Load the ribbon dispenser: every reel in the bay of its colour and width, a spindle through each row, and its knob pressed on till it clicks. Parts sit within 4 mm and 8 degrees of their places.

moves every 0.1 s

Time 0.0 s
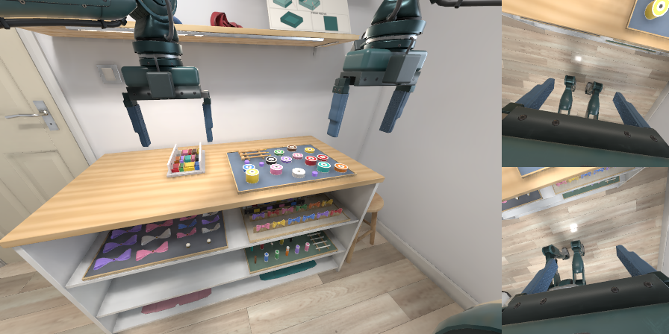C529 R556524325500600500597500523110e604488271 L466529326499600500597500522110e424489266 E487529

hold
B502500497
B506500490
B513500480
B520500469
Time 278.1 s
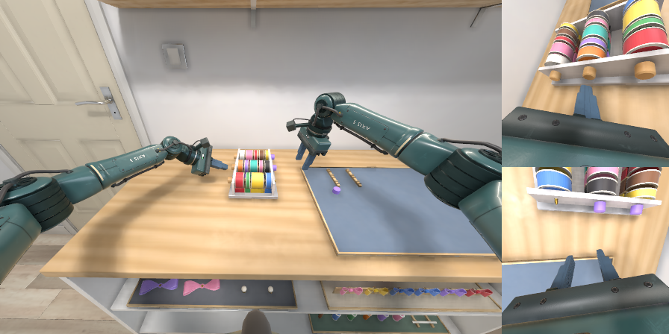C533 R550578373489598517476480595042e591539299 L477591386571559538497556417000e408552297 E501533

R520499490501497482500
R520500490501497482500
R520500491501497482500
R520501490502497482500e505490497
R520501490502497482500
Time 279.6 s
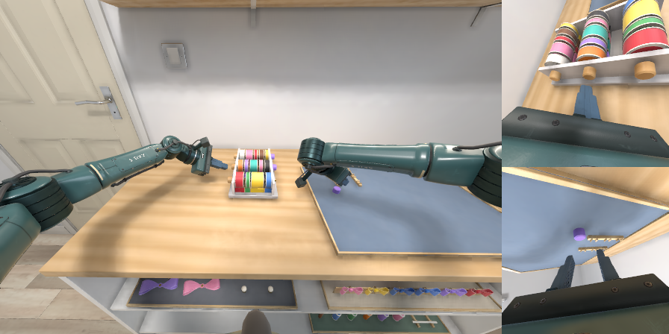C533 R578584359567565537452500588042e600533295 L477591386571559538497556417000e408552297 E501533

R500500500500500500500
hold
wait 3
R504507501500500499500
R508514501
R507520500
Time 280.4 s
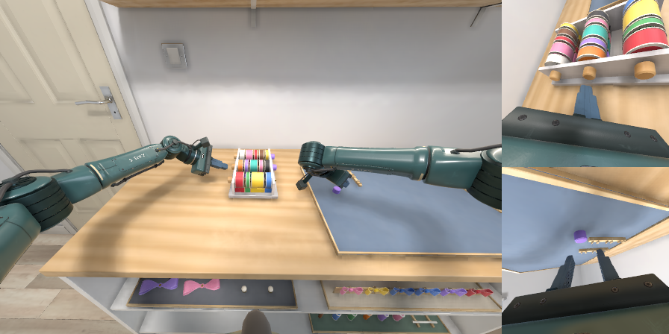C533 R580587360567564537452500588042e600535295 L477591386571559538497556417000e408552297 E501533

R503520500
R500517500
R499513500
R500508500
R500505500
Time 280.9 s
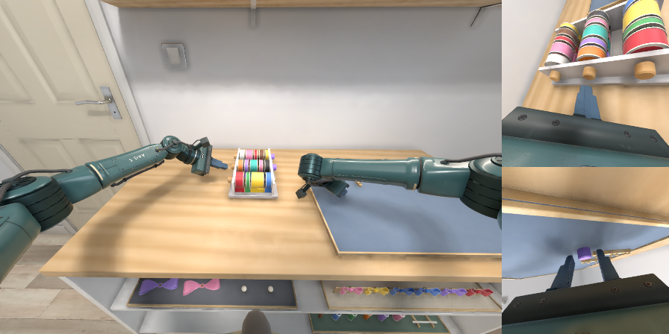C533 R580595360568564537452500588042e600539295 L477591386571559538497556417000e408552297 E501533

hold
hold
R500500500500500500460
R500500500500500500460
R500500500500500500462
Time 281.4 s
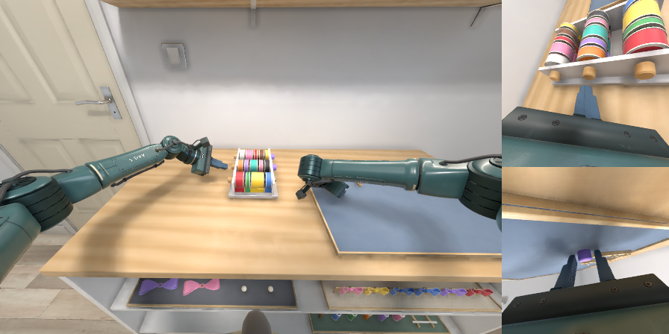C533 R580595360568564537452500588029e600539295 L477591386571559538497556417000e408552297 E501533

hold
hold
hold
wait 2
R498491500499501502500 L496493497499500500500
R496484500498502504500 L491485492497500500500
